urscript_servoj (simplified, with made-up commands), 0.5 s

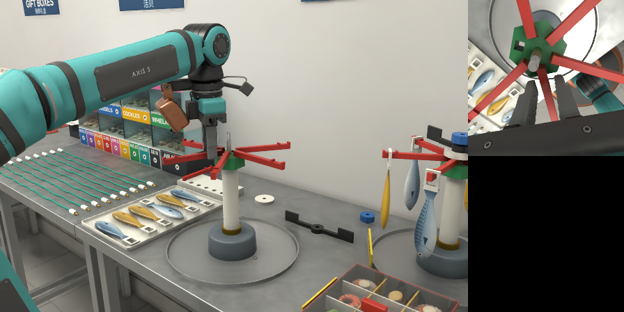R joints -24 -22 103 0 98 -148, 389 148 251, 0 1 -100, -14 -99 -1, 24. Base. Camera 40 -677 528, 42 85 -31, 89 -45 -3
servoj([-0.4224, -0.3796, 1.8015, 0.0036, 1.7119, -2.5800])
rq_move(199)
set_base([0.000, 0.000, 0.0000])

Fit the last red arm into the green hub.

servoj([-0.4516, -0.3410, 1.7262, 0.0143, 1.7637, -2.4335])
rq_move(200)
